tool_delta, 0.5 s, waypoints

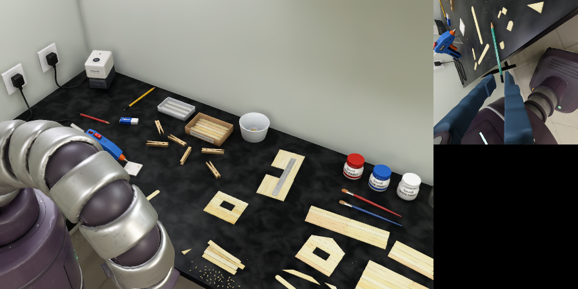R -270 1050 751, -33 70 64, 46 71 -53, 26. Camera 1807, 0 67 75, 100 0 0

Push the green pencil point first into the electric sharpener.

R500492531500500499487
